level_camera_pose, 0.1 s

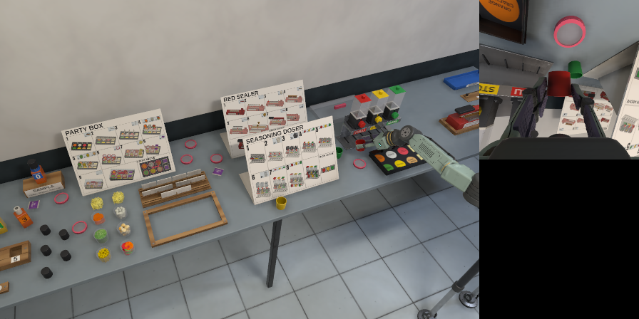R 575 1214 1266, -51 69 52, -71 0 -70, 43. Base. Camera 2107, 0 72 69, 100 0 0
R644804567449569552429500430043 B500500500

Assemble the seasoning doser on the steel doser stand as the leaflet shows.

R646807571454563563419500441041
